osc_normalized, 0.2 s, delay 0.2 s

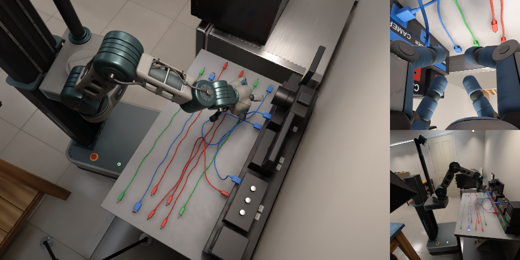R 645 55 137, 36 51 -78, -25 86 44, 41, tips 0 -30 157, 30 0 157, 0 30 158, -30 0 157. Base. Camera 588 -470 1035, -9 37 -93, 96 27 2

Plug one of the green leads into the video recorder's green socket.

[0.042, 0.221, -0.059, -0.040, 0.017, 0.216, 0.49, 0.000, 0.000, 0.000, 0.000, 0.000, 0.000, 0.000, 0.000, 0.000, 0.000, 0.000, 0.000, 0.000, 0.000, 0.000]
